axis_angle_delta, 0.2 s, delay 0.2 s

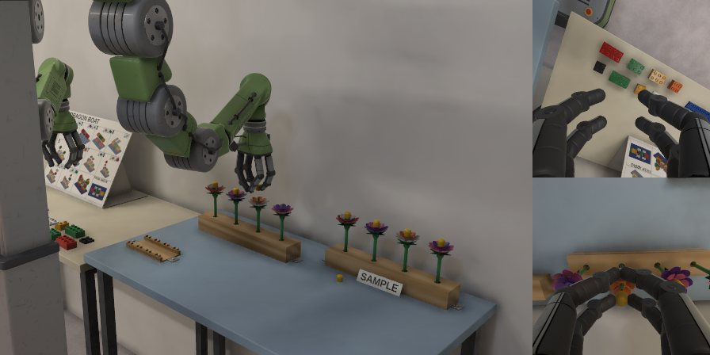R 551 -96 960, -1 0 -100, 7 100 0, 0, tips 18 -7 146, 18 6 146, -18 14 146, -18 -14 146. L 333 441 976, 0 0 -100, -38 93 0, 36, tips 18 26 147, 18 -26 147, -18 -25 147, -18 26 147. Base. Camera -650 -1084 1453, 75 59 -29, 62 -78 1

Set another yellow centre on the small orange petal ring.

right position: 0.0 0.0 -0.4; rotation: -0.17 -0.74 0.65 0.3; thumb: 0.0 0.2 -0.1; index: 0.0 -0.4 -0.2; middle: 0.0 -0.6 -0.2; ring: 0.0 0.6 -0.2
left position: 0.0 0.0 0.0; rotation: -0.48 -0.88 -0.06 0.1; thumb: 0.0 0.0 0.1; index: 0.0 0.0 0.0; middle: 0.0 0.0 0.0; ring: 0.0 0.0 0.0
base: 0.0 0.0 0.0
